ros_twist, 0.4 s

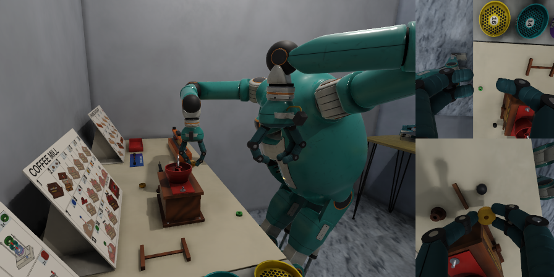R 420 -98 114, -3 1 -100, -95 32 3, 17, tips 0 -17 146, 12 17 146, -12 17 147. L 327 341 253, 0 1 -100, 100 1 0, 28, tips 0 23 129, 12 -22 130, -12 -22 130. Base. Camera 631 816 442, -28 -93 -24, -96 28 2

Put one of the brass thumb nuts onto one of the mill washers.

right_twist: {linear: {x: 0.147, y: 0.141, z: 0.122}, angular: {x: 0.00, y: 0.00, z: 1.80}}
right_gripper: {position: 0.002}
right_thumb: {thumb_x: 0.000, thumb_y: 0.003, thumb_z: -0.001}
right_index: {index_x: 0.000, index_y: 0.000, index_z: 0.000}
right_middle: {middle_x: 0.000, middle_y: -0.003, middle_z: 0.000}
left_twist: {linear: {x: 0.000, y: 0.000, z: 0.000}, angular: {x: 0.00, y: 0.00, z: 0.00}}
left_gripper: {position: 0.028}
left_thumb: {thumb_x: 0.000, thumb_y: 0.000, thumb_z: 0.000}
left_index: {index_x: 0.000, index_y: 0.000, index_z: 0.000}
left_middle: {middle_x: 0.000, middle_y: 0.000, middle_z: 0.000}
cmd_vel: {linear: {x: 0.000, y: 0.000}, angular: {z: 0.000}}
